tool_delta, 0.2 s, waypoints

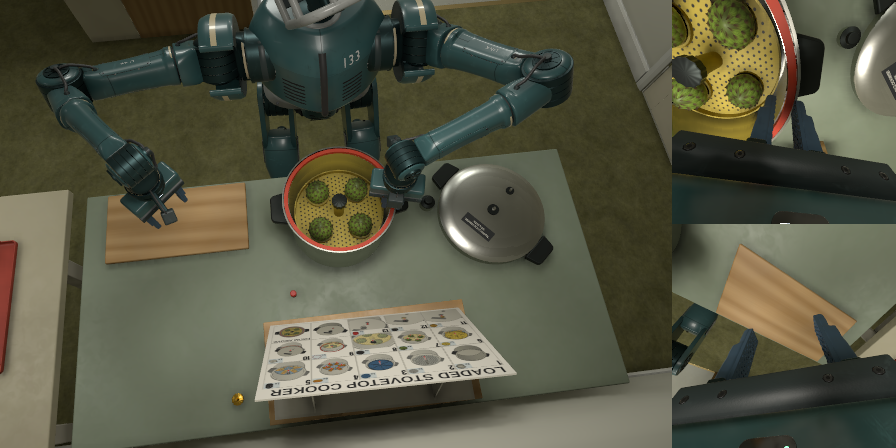R -351 939 368, 0 100 0, -63 0 -78, 68. L 135 993 408, 0 100 0, 99 0 -14, 20. Base. Camera 1962, 1 94 34, 100 -1 0

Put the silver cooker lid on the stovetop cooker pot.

L500498500 B500500500
